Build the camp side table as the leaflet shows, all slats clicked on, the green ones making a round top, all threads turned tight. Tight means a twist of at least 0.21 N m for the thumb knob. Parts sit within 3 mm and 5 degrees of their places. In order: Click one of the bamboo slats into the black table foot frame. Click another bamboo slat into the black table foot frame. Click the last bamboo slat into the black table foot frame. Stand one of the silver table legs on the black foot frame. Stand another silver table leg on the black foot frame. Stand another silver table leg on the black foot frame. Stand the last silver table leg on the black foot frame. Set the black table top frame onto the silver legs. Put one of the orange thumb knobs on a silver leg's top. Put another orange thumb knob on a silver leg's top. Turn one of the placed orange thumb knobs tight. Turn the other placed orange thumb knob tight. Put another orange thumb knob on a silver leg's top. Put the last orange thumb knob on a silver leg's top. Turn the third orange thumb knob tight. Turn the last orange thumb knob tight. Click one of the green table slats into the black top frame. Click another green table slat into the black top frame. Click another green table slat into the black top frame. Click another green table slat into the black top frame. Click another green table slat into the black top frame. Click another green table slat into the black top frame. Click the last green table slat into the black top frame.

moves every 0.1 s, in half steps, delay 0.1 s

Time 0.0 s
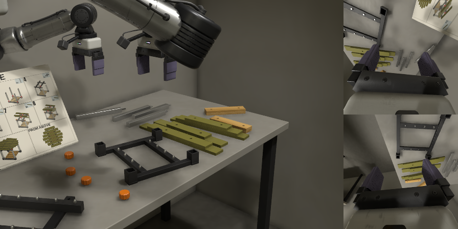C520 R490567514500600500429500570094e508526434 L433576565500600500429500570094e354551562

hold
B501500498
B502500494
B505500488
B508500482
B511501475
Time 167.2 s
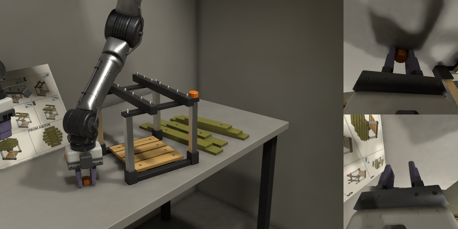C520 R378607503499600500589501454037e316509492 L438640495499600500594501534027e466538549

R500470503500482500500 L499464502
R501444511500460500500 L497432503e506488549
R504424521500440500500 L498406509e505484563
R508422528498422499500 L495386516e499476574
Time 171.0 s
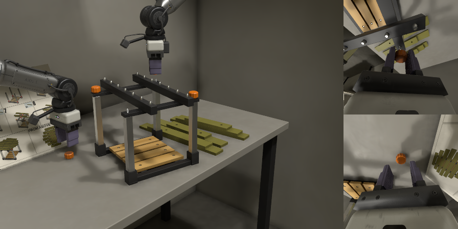C520 R417628537500600500424500565042e369540485 L487579573500600500491500600027e543480600

R497548500 L506518499
R500554500 L506522499501498498500
R500546500 L503522500
R500528500 L500520500
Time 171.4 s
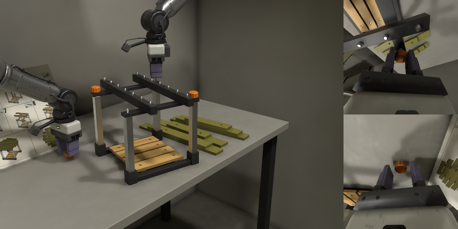C520 R416638537500600500424500565042e374541488 L488583573500600500490500599027e542481600

R500512500 L500514500
L500508500
L502504501
R498500499
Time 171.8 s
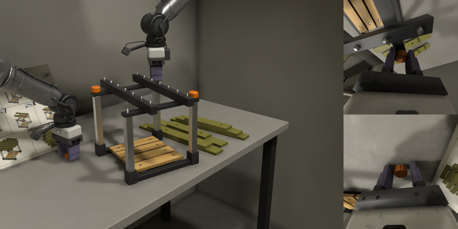C520 R416640537500600500424500565042e376541490 L488585573500600500490500599027e540483601

R498500499500500500476
hold
R500500500
hold
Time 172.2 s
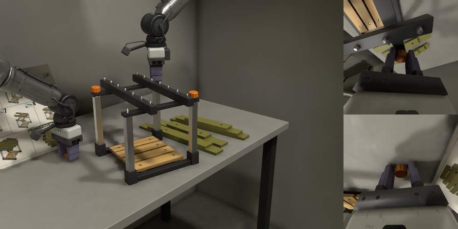C520 R416640537500600500424500565032e376541490 L488585573500600500490500599027e540483601

hold
hold
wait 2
R500482500
R500460500
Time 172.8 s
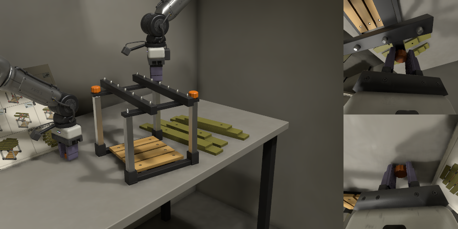C520 R416640537500600500424500565027e376541490 L488585573500600500490500599027e540483601

R501426496
R506398489500498500500e450498460
R518382478500488500500e459498449
R529382467500472500500e481500444
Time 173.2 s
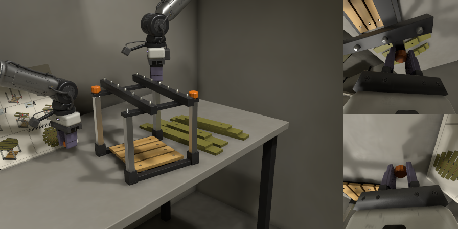C520 R417626536500600500424500564027e368540484 L488585573500600500490500599027e541483601

R541392456500446500500e512504432
R549404447500420500500e541508418
R558422441500404500500e569508409
R564434441500396500500e589504407
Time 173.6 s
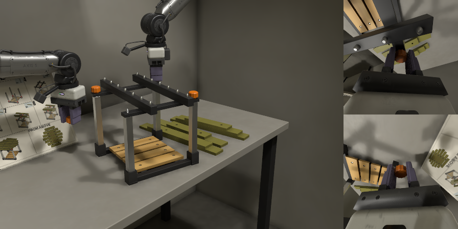C520 R424604528501600501406500535027e369541470 L488585573500600500490500599027e540483601

R568444442500392500500e603494406
R568452442500390500500
R568458445500390500500
R567462449500390500500
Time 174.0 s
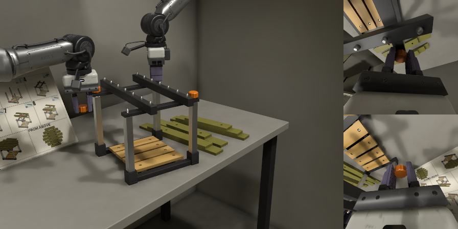C520 R437592517500600501408501461027e388540451 L488585573500600500490500599027e540483601

R569462450500390500500
R569464453500390500500
R569466456500390500500
R568468460500388500500
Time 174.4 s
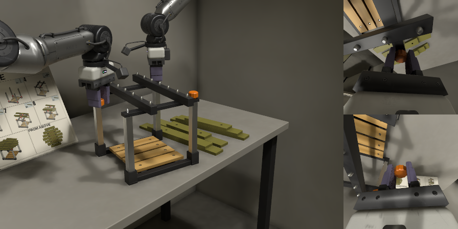C520 R451584507500600501462501408027e412530435 L488585573500600500490500599027e540483601

R565470465500388500490
R559472468500390500500e592420466
R550482474500400500500e572430478
R538494482500416500500
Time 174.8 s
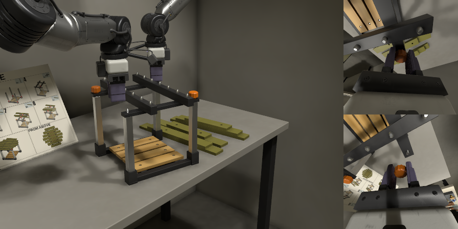C520 R465578499500600500539500408026e434514426 L488585573500600500490500599027e540483601

R523504491500448500500
R511510496500476500500
R501512498
R500510500
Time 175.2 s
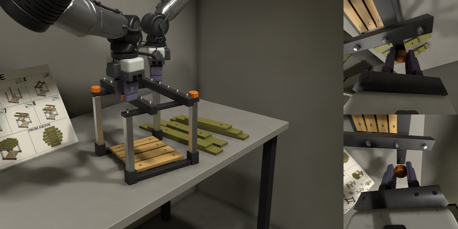C520 R470578497499600500572500431026e442506425 L488585573500600500490500599027e540483601

hold
R500504500
hold
hold
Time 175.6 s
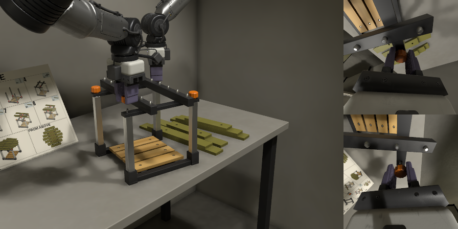C520 R470580497500600500573500431026e442507425 L488585573500600500490500599027e540483601

hold
R498508499
R498516499
R498524499
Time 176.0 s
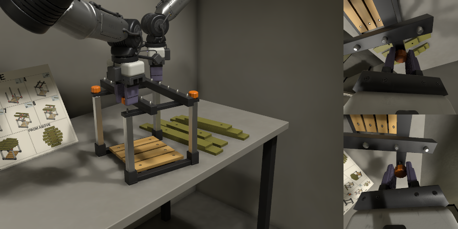C520 R470580497500600500573500431026e442507425 L488585573500600500490500599027e540483601

R500524500501500498500
R500520500
R500514500
hold
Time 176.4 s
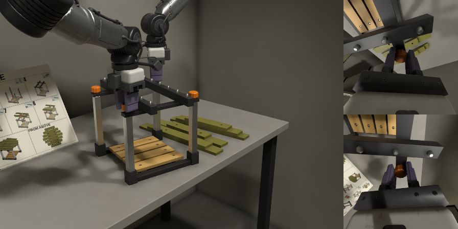C520 R470585497500600500573500431026e440509427 L488585573500600500490500599027e540483601

hold
hold
R498504499500550500500 L500504500500550500500
R498504499500600500500 L501504498500600500500e524516473
R498504499500626500500 L500504497501626498500
